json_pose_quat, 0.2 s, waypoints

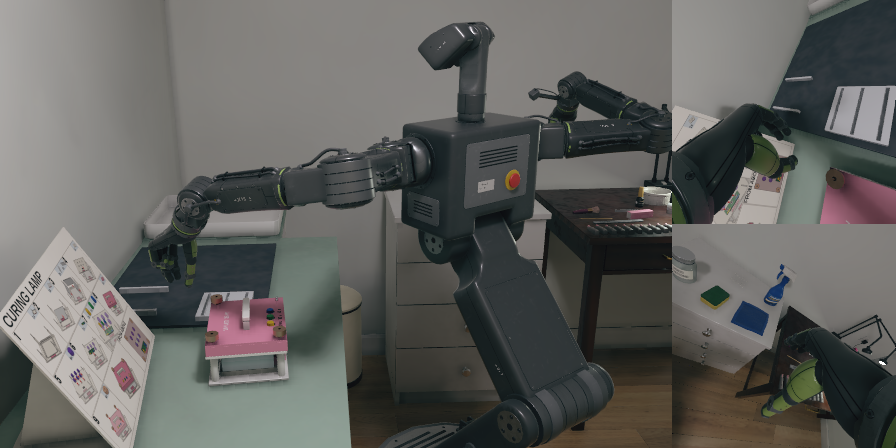R 219 -565 259, 2 -1 -100, 74 -67 2, 96, tips 15 -12 123, 21 106 124, 4 106 125, -13 107 122, -28 104 102. L 178 656 143, 1 1 -100, -96 -27 -1, 33, tips 15 -23 125, 24 -71 126, 6 -71 125, -10 -40 66, -22 -39 59. Base. Camera -1037 1070 661, 79 -52 -31, -56 -83 -2
{"right": {"position": [0.219, -0.565, 0.259], "rotation": [0.009, 0.913, 0.408, 0.008], "gripper": 0.096, "thumb": [0.015, -0.012, 0.123], "index": [0.021, 0.106, 0.124], "middle": [0.004, 0.106, 0.125], "ring": [-0.013, 0.107, 0.122], "little": [-0.028, 0.104, 0.102]}, "left": {"position": [0.178, 0.656, 0.143], "rotation": [0.005, -0.796, 0.606, 0.000], "gripper": 0.033, "thumb": [0.015, -0.023, 0.125], "index": [0.024, -0.071, 0.126], "middle": [0.006, -0.071, 0.125], "ring": [-0.010, -0.040, 0.066], "little": [-0.022, -0.039, 0.059]}, "base": [0.000, 0.000, 0.000]}

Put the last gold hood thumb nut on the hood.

{"right": {"rotation": [0.010, 0.913, 0.408, 0.007]}, "left": {"rotation": [0.004, -0.799, 0.601, 0.000], "middle": [0.006, -0.072, 0.126], "little": [-0.021, -0.039, 0.059]}, "base": [-0.001, 0.000, -0.053]}
